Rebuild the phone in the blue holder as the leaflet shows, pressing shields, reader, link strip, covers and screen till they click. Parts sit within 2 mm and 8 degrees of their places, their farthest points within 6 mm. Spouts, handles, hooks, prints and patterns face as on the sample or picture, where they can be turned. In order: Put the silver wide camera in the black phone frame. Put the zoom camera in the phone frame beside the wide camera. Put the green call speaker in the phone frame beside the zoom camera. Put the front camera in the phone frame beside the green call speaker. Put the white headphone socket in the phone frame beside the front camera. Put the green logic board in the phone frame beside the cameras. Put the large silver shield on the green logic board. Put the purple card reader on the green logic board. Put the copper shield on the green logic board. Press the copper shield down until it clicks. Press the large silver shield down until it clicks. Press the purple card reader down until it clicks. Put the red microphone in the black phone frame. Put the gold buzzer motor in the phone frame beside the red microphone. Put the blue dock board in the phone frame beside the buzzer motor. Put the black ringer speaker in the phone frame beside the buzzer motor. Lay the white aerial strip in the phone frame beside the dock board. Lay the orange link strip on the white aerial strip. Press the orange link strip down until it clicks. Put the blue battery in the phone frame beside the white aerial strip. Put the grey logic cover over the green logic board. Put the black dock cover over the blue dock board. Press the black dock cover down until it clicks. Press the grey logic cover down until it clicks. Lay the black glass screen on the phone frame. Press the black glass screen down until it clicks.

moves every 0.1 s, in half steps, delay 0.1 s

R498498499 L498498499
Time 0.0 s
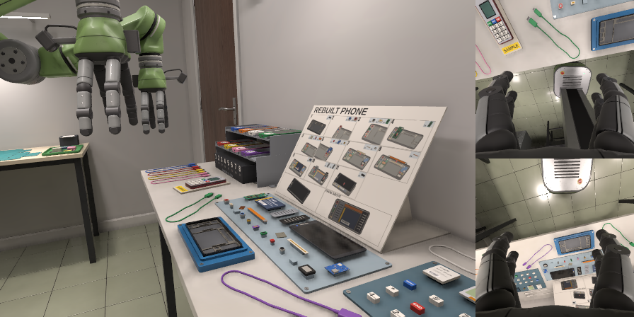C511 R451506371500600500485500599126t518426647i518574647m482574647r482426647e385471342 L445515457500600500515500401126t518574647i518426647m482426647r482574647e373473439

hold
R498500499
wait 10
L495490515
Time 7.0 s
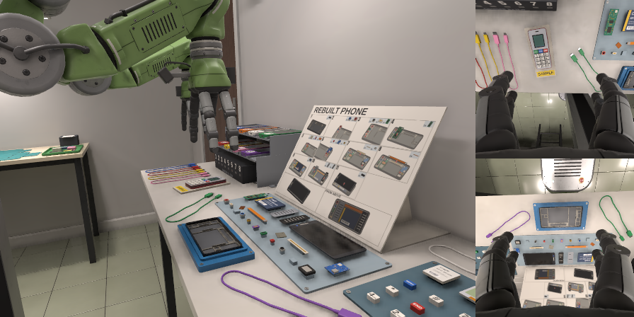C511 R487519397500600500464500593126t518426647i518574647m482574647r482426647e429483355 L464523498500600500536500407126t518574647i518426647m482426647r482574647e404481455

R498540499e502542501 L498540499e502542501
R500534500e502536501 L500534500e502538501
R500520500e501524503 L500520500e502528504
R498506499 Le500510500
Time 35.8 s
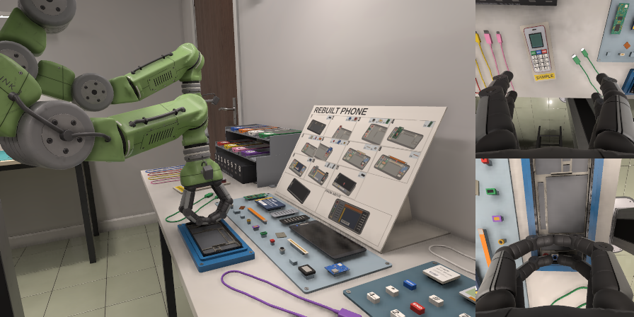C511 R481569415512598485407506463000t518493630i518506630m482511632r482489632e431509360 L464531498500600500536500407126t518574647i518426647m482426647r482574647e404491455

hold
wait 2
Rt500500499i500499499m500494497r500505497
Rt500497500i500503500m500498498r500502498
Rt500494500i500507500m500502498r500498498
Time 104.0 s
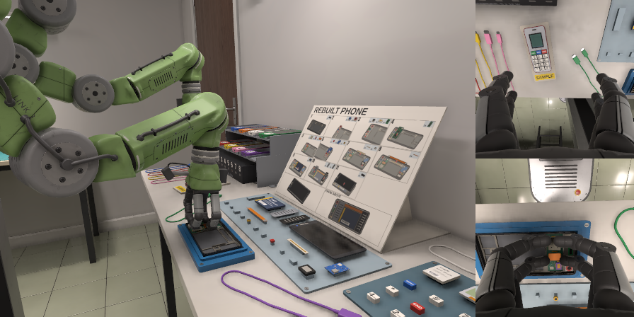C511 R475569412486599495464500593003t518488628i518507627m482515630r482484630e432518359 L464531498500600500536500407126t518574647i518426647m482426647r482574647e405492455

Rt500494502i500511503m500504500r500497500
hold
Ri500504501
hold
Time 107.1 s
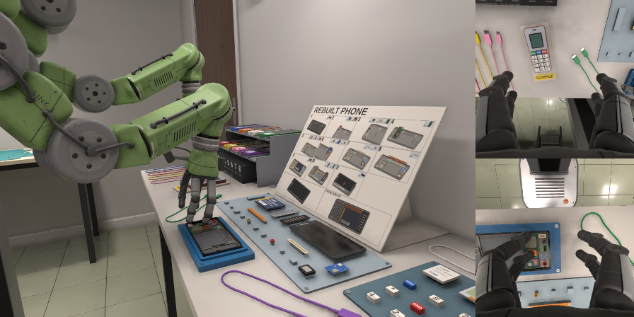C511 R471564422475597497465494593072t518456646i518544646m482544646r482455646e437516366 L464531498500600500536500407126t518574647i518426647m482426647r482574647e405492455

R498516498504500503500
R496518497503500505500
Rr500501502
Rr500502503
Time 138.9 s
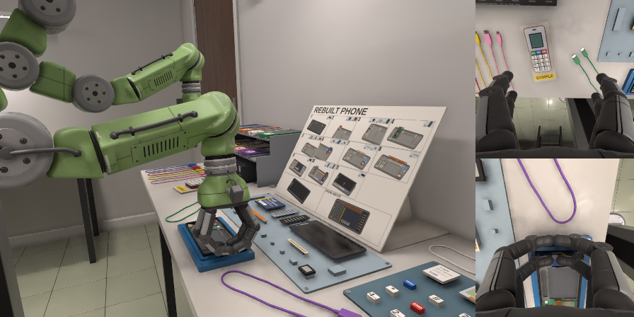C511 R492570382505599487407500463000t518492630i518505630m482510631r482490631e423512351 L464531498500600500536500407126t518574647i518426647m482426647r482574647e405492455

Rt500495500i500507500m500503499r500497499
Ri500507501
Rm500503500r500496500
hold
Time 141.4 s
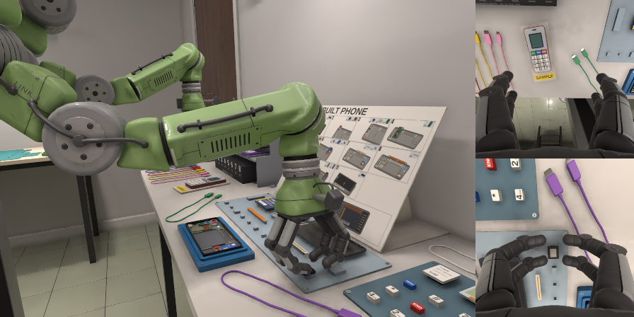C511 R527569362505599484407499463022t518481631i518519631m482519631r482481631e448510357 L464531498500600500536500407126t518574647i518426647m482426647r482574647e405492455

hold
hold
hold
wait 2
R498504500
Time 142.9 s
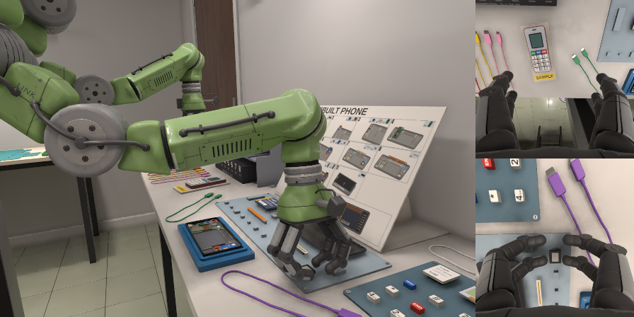C511 R527571362506599484407500463019t518483631i518518631m482518631r482482631e448510357 L464531498500600500536500407126t518574647i518426647m482426647r482574647e405492455

Rt500504500i500495500m500495500r500505500
Rt500500499i500497499m500497499r500503498
Rt500501498i500495497m500494497r500506496
Rt500503497i500494496m500492495r500508495
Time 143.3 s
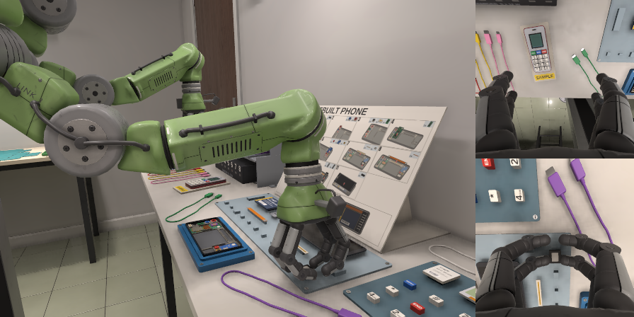C511 R527571362506599484407500463010t518487630i518513630m482515631r482485631e448510357 L464531498500600500536500407126t518574647i518426647m482426647r482574647e405492455

Rt500503498
hold
hold
hold
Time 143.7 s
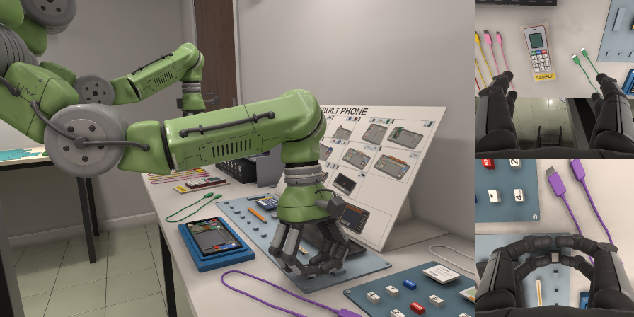C511 R527571362506599484407500463002t518490628i518507627m482515631r482485631e448510357 L464531498500600500536500407126t518574647i518426647m482426647r482574647e405492455

hold
R498490498
R496482499
R483482505
R467486515500500502500
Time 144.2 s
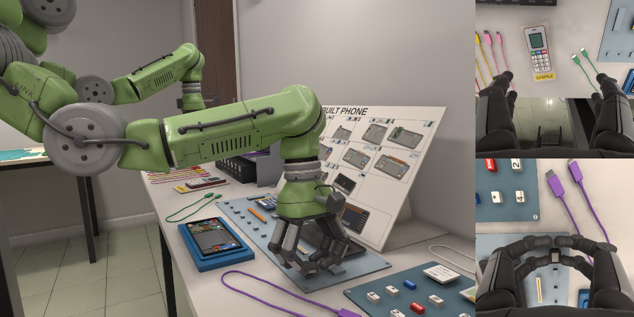C511 R526568363506599484407500463002t518490628i518507627m482515631r482485631e446510357 L465531498500600500536500407126t518574647i518426647m482426647r482574647e405492455

R448488522499500506500e470492499 Le502502500
R435488528501502506500
R426490533501502506500
R422494534501500506500
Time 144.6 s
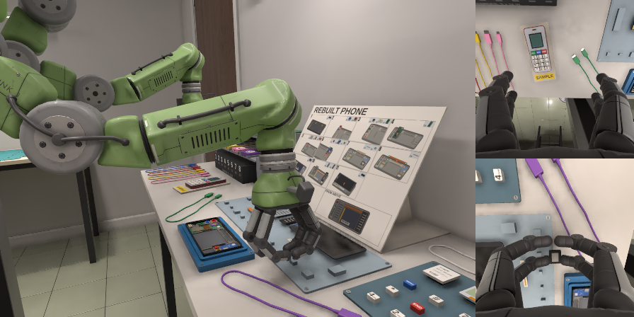C511 R512566369502599484407496464002t518490628i518507627m482515631r482485631e437509356 L464531498500600500536500407126t518574647i518426647m482426647r482574647e405492455

R422494534501500506500
R422496534501500506500
R428500531499500508500
R437502528499500508500
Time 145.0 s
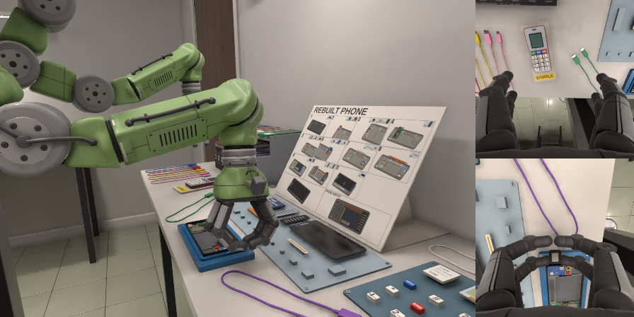C511 R497565375499599484407493464002t518490628i518507627m482515631r482485631e429509354 L464531498500600500536500407126t518574647i518426647m482426647r482574647e405492455

R447504524501500506500
R457504517501500506500
R467506513501500506500
R478508509
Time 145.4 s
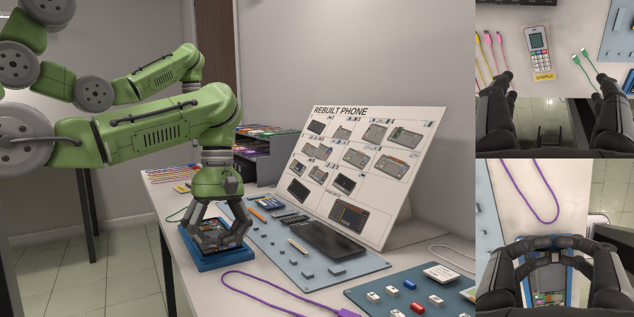C511 R487566380495598483407489464002t518490628i518507627m482515631r482485631e424509352 L464531498500600500536500407126t518574647i518426647m482426647r482574647e405492455

R489510504
R496512501
R498510500
R498506498
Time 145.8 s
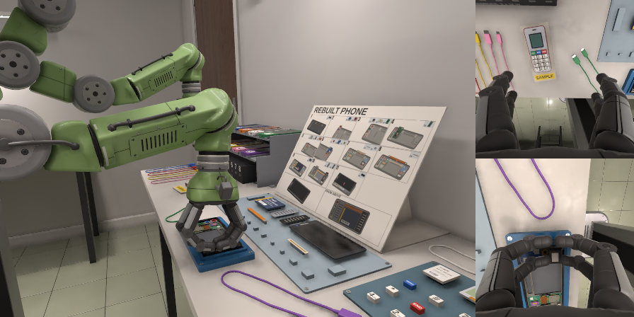C511 R485569381494598484408488464002t518490628i518507627m482515631r482485631e423509351 L464531498500600500536500407126t518574647i518426647m482426647r482574647e405492455

R498504498
hold
hold
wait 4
Rt500499501i500501501m500493496r500507496
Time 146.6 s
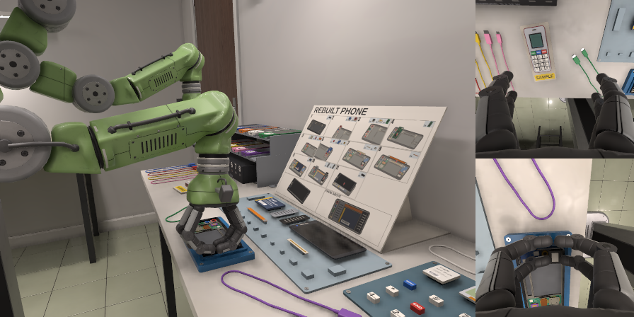C511 R485569381494598484408488464002t518490628i518507627m482515631r482485631e423510351 L464531498500600500536500407126t518574647i518426647m482426647r482574647e405492455

Rt500496501i500505502m500497497r500503497
Rt500493502i500509503m500502499r500498499
Rt500493502i500510503m500503500r500496500
Rm500504500
Rm500502501
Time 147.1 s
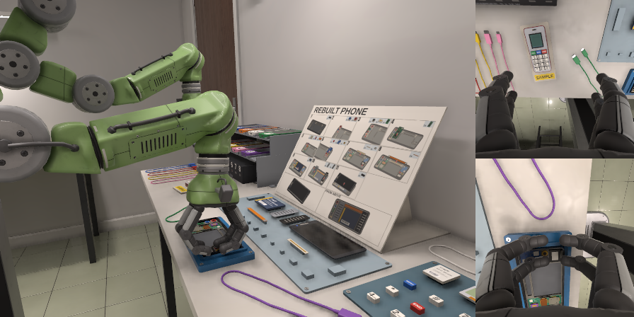C511 R485569381494598484408488464018t518482630i518517630m482518630r482482630e423510351 L464531498500600500536500407126t518574647i518426647m482426647r482574647e405492455

Rm500501500
hold
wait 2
R498490500
R502482500
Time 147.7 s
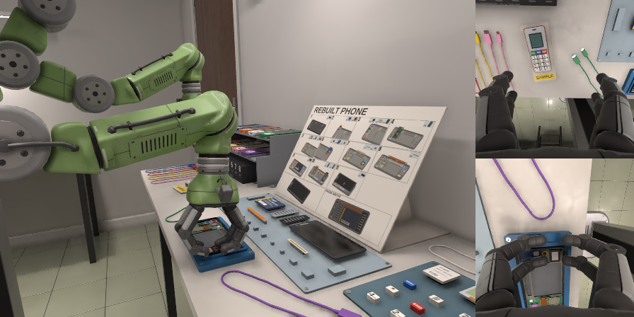C511 R485569381494598484408488464021t518482631i518518630m482518630r482481631e423510351 L464531498500600500536500407126t518574647i518426647m482426647r482574647e405492455

R518482501502500500500
R536486506506502499500t500503500i500498500m500497500r500503500
R559492510507502497500t500502499m500498499r500502499
R579494513507500497500t500504499i500495498m500495498r500505498
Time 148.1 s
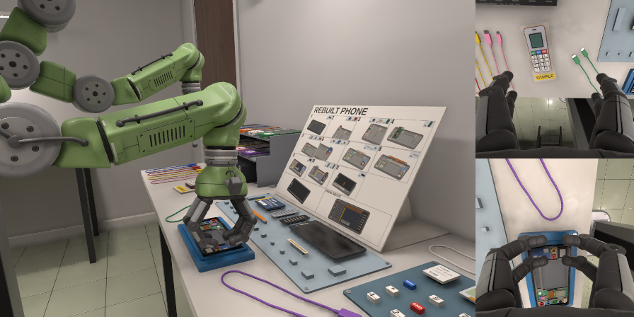C511 R493566383494599487407490464018t518483630i518517630m482517630r482483630e429509354 L464531498500600500536500407126t518574647i518426647m482426647r482574647e405492455

R589496512509500495500t500499500i500499500m500500501r500501500
R591500513509500495500t500501499i500498499m500498499r500503499
R585504514509500495500t500500501i500499501m500499501r500501501
R575506512509500495500t500501500i500499500m500498500r500501500
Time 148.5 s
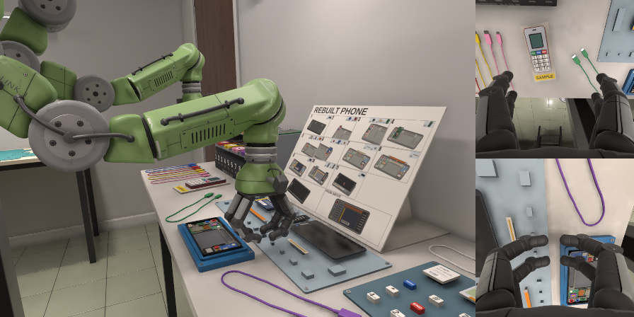C511 R512566386496600493407494464014t518484630i518515630m482515630r482486629e444509360 L465531498500600500536500407126t518574647i518426647m482426647r482574647e405493455

R562508508509500493500t500503500i500496499m500495499r500504499
R550510506507500493500t500501500i500499500m500499500r500501500
R536512506507500495500t500502499i500497499m500497499r500504499
R524512504507500497500t500500501i500502501m500502501r500498501
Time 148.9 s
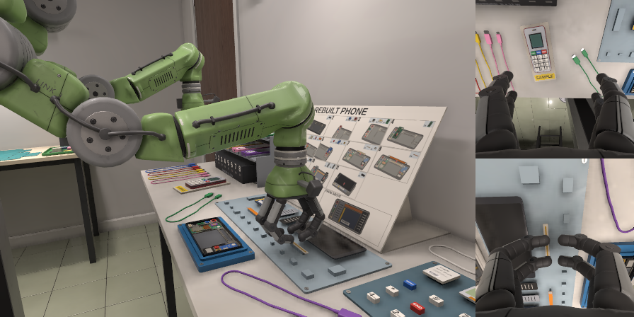C511 R524568388499600499407498463010t518486630i518512629m482512630r482488629e452508362 L464531498500600500536500407126t518574647i518426647m482426647r482574647e405492455

R510508500
Rt500499501
hold
R498498500
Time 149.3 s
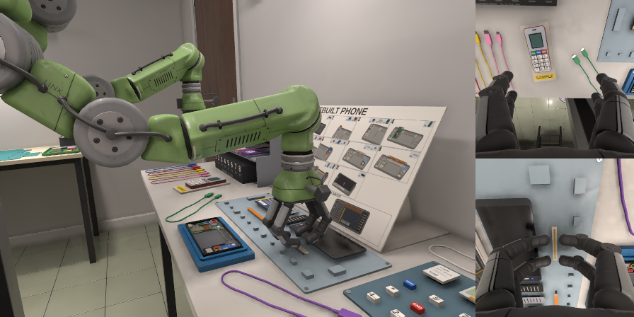C511 R526570388499600500407500463012t518486631i518514630m482514630r482486630e453509362 L464531498500600500536500407126t518574647i518426647m482426647r482574647e405492455

hold
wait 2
R498506500
R498510502
R498510502
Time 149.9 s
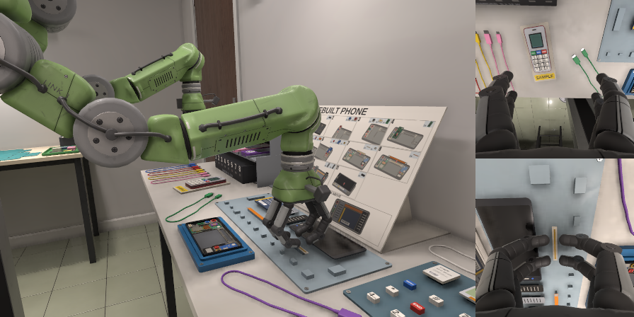C511 R526571388499600500407499463013t518486631i518514630m482514630r482486630e453509362 L464531498500600500536500407126t518574647i518426647m482426647r482574647e405492455

R498508500
R498506498
hold
hold
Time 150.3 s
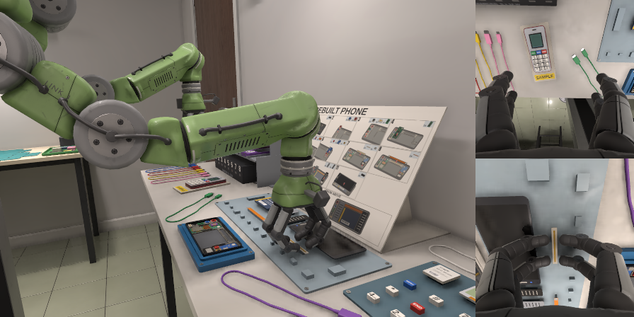C511 R526572388499600500407500463013t518486631i518514630m482514630r482486630e453509362 L464531498500600500536500407126t518574647i518426647m482426647r482574647e405492455

Rt500504500i500498500m500497500r500502500
Rt500506500i500496500m500495500r500504500
hold
Rt500504500i500495500m500495500r500504500
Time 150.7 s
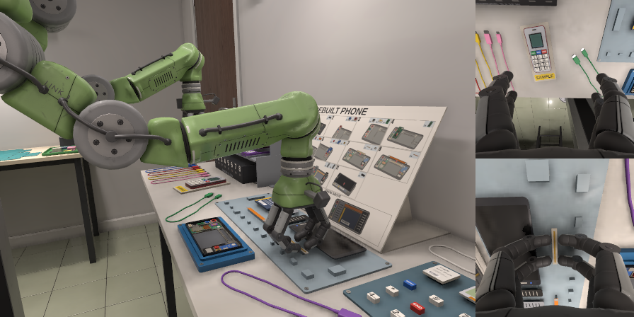C511 R526572388499600500407500463005t518491631i518511630m482510630r482489630e453509362 L464531498500600500536500407126t518574647i518426647m482426647r482574647e405492455

Rt500504500i500495500m500495500r500504500
Rt500499500i500500501m500495500r500504500
Rt500501498i500498498m500497498r500502499
Ri500497498r500503498
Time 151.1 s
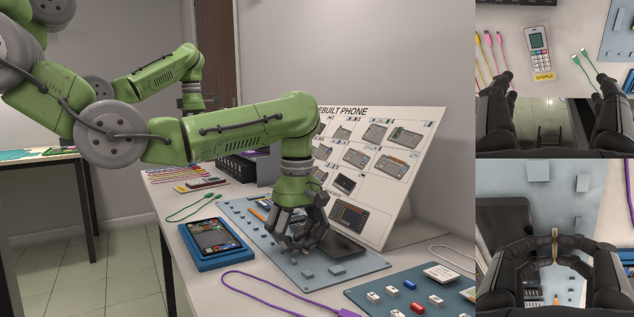C511 R526572388500600500407500463003t518491631i518510631m482509632r482490631e453509362 L464531498500600500536500407126t518574647i518426647m482426647r482574647e405492455

hold
Ri500498499
Rr500502498
hold
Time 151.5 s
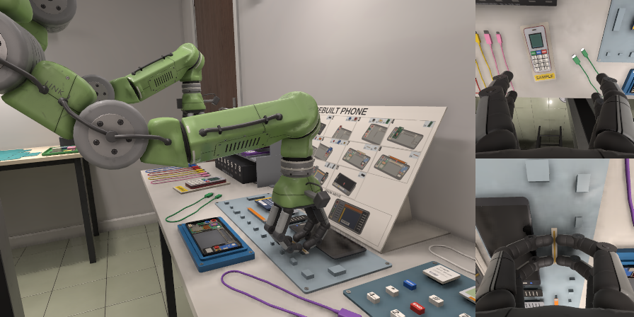C511 R526572388499600500407500463003t518491631i518509630m482509631r482490631e453509362 L464531498500600500536500407126t518574647i518426647m482426647r482574647e405492455

hold
R498490500
R496482501
R483482505
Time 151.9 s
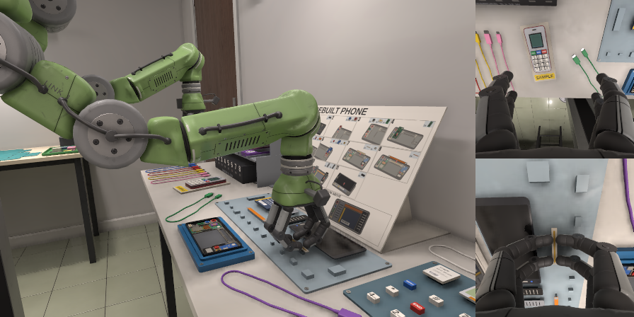C511 R526571388500600500407500463003t518491630i518509630m482509631r482490630e453509362 L464531498500600500536500407126t518574647i518426647m482426647r482574647e405492455

R466486513
R444486521
R429486527
R420488532
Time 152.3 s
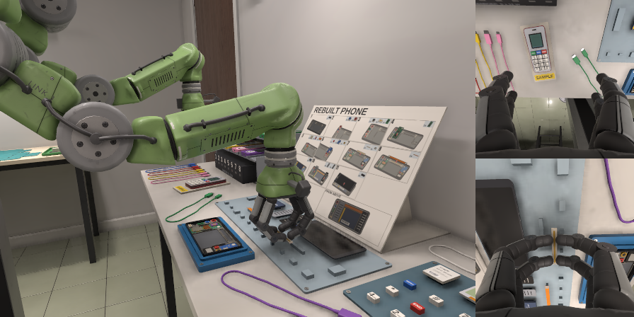C511 R517568392500600500407500463003t518491630i518509630m482509631r482490630e447510362 L464531498500600500536500407126t518574647i518426647m482426647r482574647e405492455

R420490532
R424494530
R433498526
R446500522
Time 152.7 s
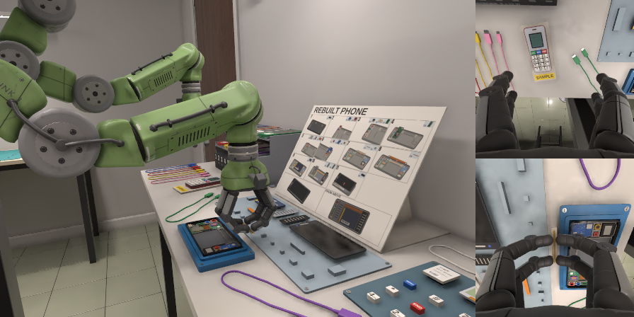C511 R498566400500600500407500463003t518491630i518509630m482509631r482490630e434512358 L464531498500600500536500407126t518574647i518426647m482426647r482574647e405492455

R455502517
R466504513
R476506508
R487508504
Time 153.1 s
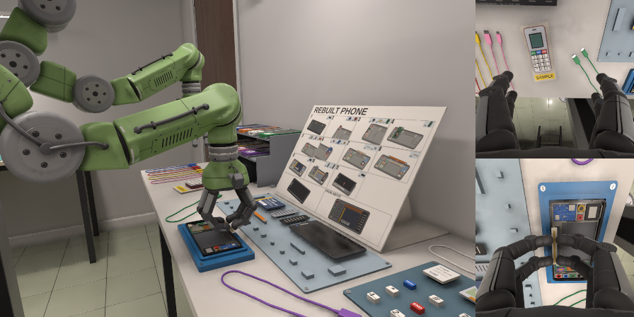C511 R491567403500600500407500463003t518491630i518509630m482509631r482490630e430512356 L464531498500600500536500407126t518574647i518426647m482426647r482574647e405492455

R494512499
R498510498
R500508500
hold
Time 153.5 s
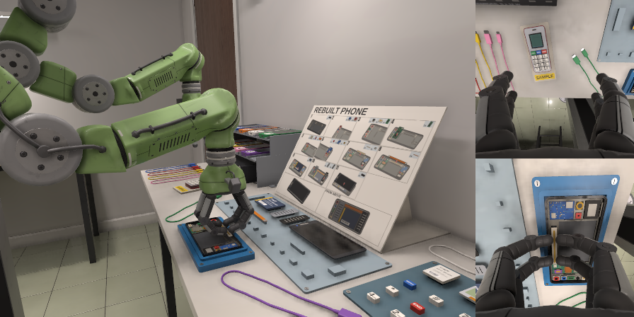C511 R490569403500600500407500463003t518491630i518509630m482509631r482490630e429513356 L464531498500600500536500407126t518574647i518426647m482426647r482574647e405492455

hold
R498500498
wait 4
Rt500501499i500499499m500499499r500501499
Rt500501500i500499500m500499500r500501500
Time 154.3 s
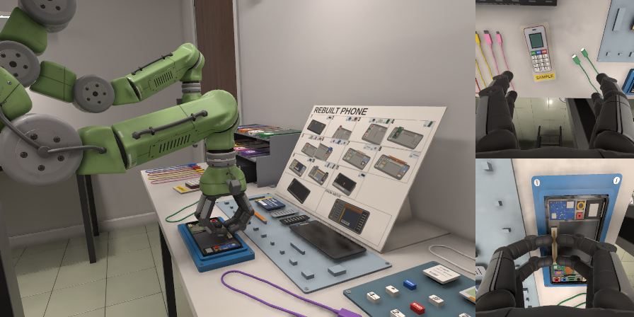C511 R490570403499600500407500463003t518491630i518509630m482509631r482490630e430513356 L464531498500600500536500407126t518574647i518426647m482426647r482574647e405492455

Rt500499500i500501500m500501500r500499500
Rt500498500i500502500m500502500r500498500
Rt500497500i500503500m500503500r500497500
Rm500503500r500498500
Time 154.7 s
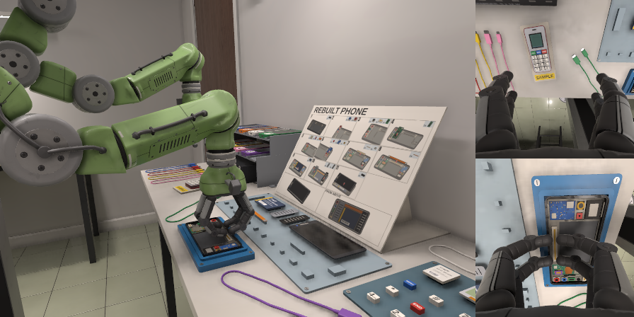C511 R490570403500600500407500463006t518489630i518511630m482510631r482489630e430513356 L464531498500600500536500407126t518574647i518426647m482426647r482574647e405492455

hold
hold
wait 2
R498490500
R500480502t500498500i500502500m500502500r500498500
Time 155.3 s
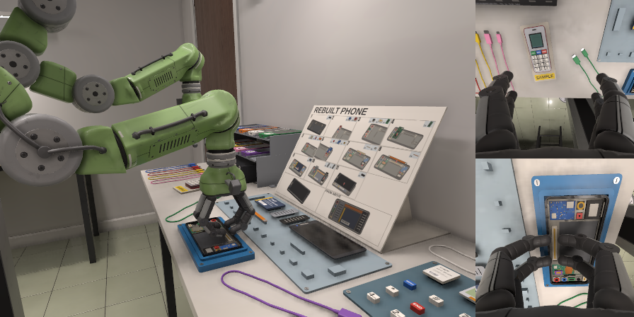C511 R490569403500600500407500463009t518488630i518512631m482512631r482488630e430513356 L464531498500600500536500407126t518574647i518426647m482426647r482574647e405492455

R510480514496500497500
R523486530490500496500
R538492553488500496500
R550496567489500494500
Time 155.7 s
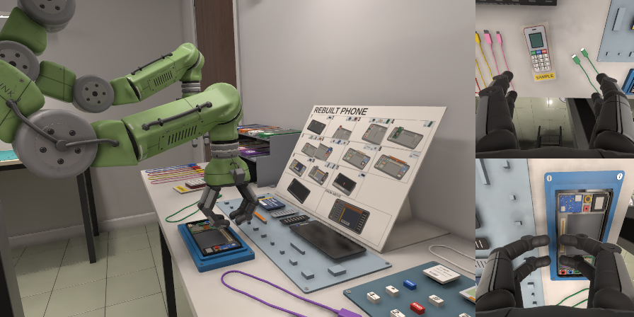C511 R495566409502600495407500463012t518486630i518514631m482514631r482486630e437511362 L464531498500600500536500407126t518574647i518426647m482426647r482574647e405492455

R552498569489500494500
R549500563489500494500
R540504553489500494500
R529508543489500494500
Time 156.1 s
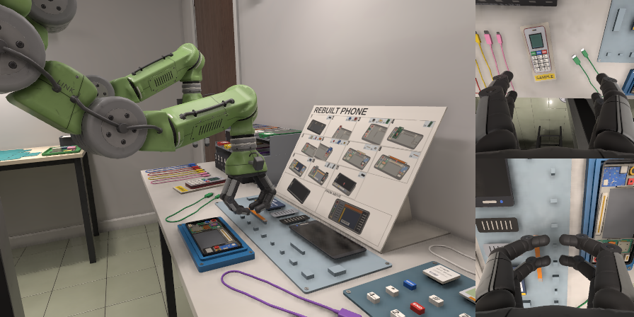C511 R506567423505599485407499464012t518486630i518514631m482514631r482486630e449507377 L465531498500600500536500407126t518574647i518426647m482426647r482574647e405493455

R521508530491500494500
R515508521493500495500
R507506509
hold
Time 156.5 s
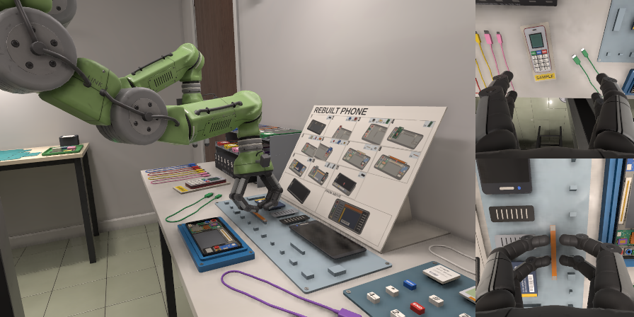C511 R510568428508597479407500464012t518486630i518514631m482514631r482486630e454505384 L464531498500600500536500407126t518574647i518426647m482426647r482574647e405492455

hold
R498498498
hold
hold
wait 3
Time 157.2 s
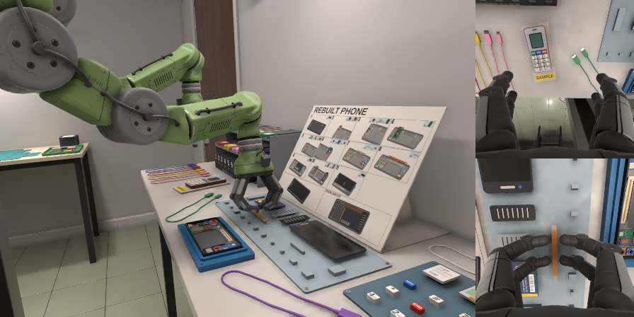C511 R510569428508597479407500464012t518486630i518514631m482514631r482486630e453505384 L464531498500600500536500407126t518574647i518426647m482426647r482574647e405492455

R501498496
hold
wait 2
R498504498
R501510496
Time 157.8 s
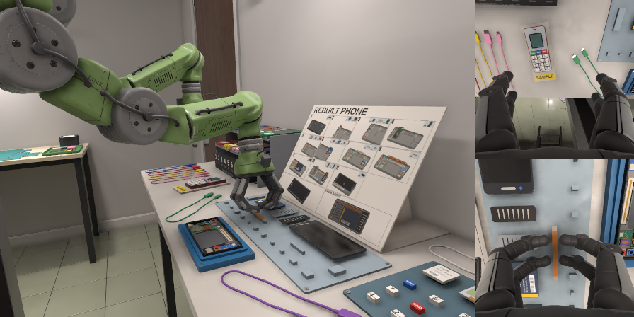C511 R510568428508597479407500464012t518486630i518514631m482514631r482486630e453505384 L464531498500600500536500407126t518574647i518426647m482426647r482574647e405492455

R501510496
R500506498
hold
R498502498
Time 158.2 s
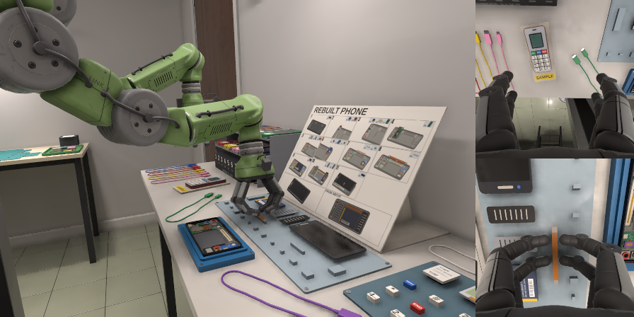C511 R511571428508597479407500464012t518486630i518514631m482514631r482486630e454505384 L464531498500600500536500407126t518574647i518426647m482426647r482574647e405492455

Rt500503500i500497500m500497499r500502500
Rt500506500i500495500m500495499r500505500
R498498500m500495500
Rt500504500i500495500m500495500r500505500
